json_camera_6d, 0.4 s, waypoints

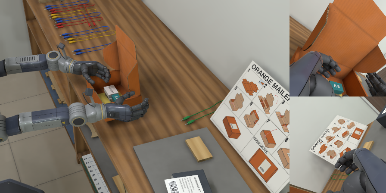R -23 5 1468, 65 -48 59, 76 44 -48, 51, tips 15 14 125, 21 80 125, 4 81 126, -12 81 122, -28 83 110. L -186 -74 1604, 53 64 -55, -84 36 -39, 52, tips 15 -13 124, 21 -80 125, 4 -80 125, -12 -81 121, -28 -83 109. Base. Camera 1925, 4 -76 -65
{"right": {"position": [-0.023, 0.005, 1.468], "rotation": [0.031, -0.754, -0.656, 0.759, 0.445, -0.476], "gripper": 0.051, "thumb": [0.015, 0.014, 0.125], "index": [0.021, 0.080, 0.125], "middle": [0.004, 0.081, 0.126], "ring": [-0.012, 0.081, 0.122], "little": [-0.028, 0.083, 0.110]}, "left": {"position": [-0.186, -0.074, 1.604], "rotation": [0.052, -0.675, -0.736, -0.844, 0.364, -0.394], "gripper": 0.052, "thumb": [0.015, -0.013, 0.124], "index": [0.021, -0.080, 0.125], "middle": [0.004, -0.080, 0.125], "ring": [-0.012, -0.081, 0.121], "little": [-0.028, -0.083, 0.109]}, "base": [0.000, 0.000, 0.000]}

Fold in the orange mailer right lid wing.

{"right": {"position": [-0.020, 0.002, 1.474], "rotation": [0.034, -0.758, -0.652, 0.860, 0.354, -0.367], "gripper": 0.056, "thumb": [0.015, 0.009, 0.125], "index": [0.021, 0.080, 0.125], "middle": [0.004, 0.081, 0.126], "ring": [-0.012, 0.081, 0.122], "little": [-0.027, 0.083, 0.109]}, "left": {"position": [-0.187, -0.059, 1.609], "rotation": [0.043, -0.754, -0.655, -0.852, 0.315, -0.419], "gripper": 0.053, "thumb": [0.015, -0.013, 0.124], "index": [0.021, -0.080, 0.125], "middle": [0.004, -0.081, 0.125], "ring": [-0.012, -0.081, 0.121], "little": [-0.029, -0.083, 0.109]}, "base": [0.000, 0.000, 0.001]}
